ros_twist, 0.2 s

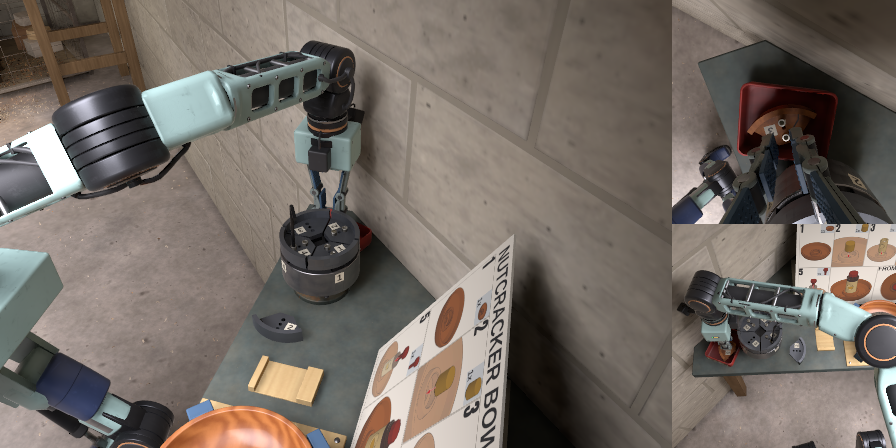R 524 350 66, 0 0 -100, 99 -16 0, 17. Base. Camera 670 -415 674, -14 77 -62, 99 16 -1

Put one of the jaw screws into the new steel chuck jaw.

twist: {linear: {x: -0.002, y: -0.023, z: -0.071}, angular: {x: 0.00, y: 0.00, z: 0.00}}
gripper: {position: 0.017}
cmd_vel: {linear: {x: 0.000, y: 0.000}, angular: {z: 0.00}}
